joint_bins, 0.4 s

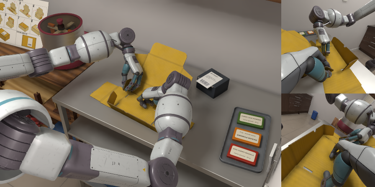R joints 65 33 -40 83 83 -82 -65, 730 -146 2, 1 3 -100, -6 100 3, 34, tips 25 19 132, 24 93 135, 9 54 93. L joints 83 14 -51 52 92 -98 -47, 751 24 48, -51 5 -86, -1 100 6, 0, tips 21 -49 152, 29 -66 154, 6 -69 154. Torso joints 473. Base. Camera -144 -808 1085, 58 48 -66, 63 -78 -2

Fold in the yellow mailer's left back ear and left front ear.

128 128 128 128 128 128 128 90 128 128 128 128 128 128 128 128 128 113 147 128 185 106 159 135 0 128 128 128 128 128 128 128 128 128 128 128 128 128
